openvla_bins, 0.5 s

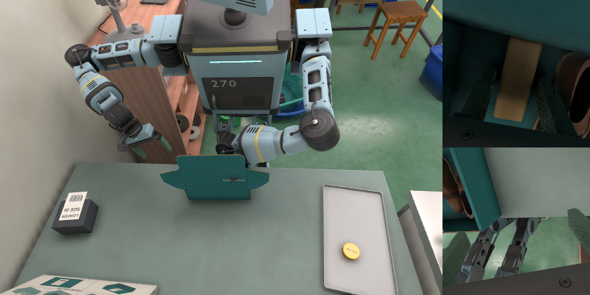R -252 17 995, 43 61 66, -90 23 37, 110. L 40 154 1036, 8 77 63, -100 2 9, 45. Base. Camera 1280, -9 -61 -79

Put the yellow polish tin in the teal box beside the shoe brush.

128 128 128 128 128 128 254 127 117 117 128 128 128 105 128 128 128
